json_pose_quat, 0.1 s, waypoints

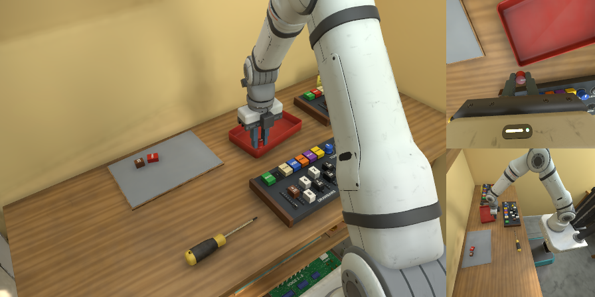R 568 -186 927, 0 0 -100, -12 -99 0, 20. Base. Camera 3 267 1541, 65 -38 -66, -55 -83 -6
{"arm": {"position": [0.568, -0.186, 0.927], "rotation": [0.002, -0.998, 0.060, -0.002], "gripper": 0.020}, "base": [0.000, 0.000, 0.000]}

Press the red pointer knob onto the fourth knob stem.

{"arm": {"position": [0.489, -0.277, 0.927], "rotation": [-0.001, -0.954, -0.300, -0.002], "gripper": 0.000}}
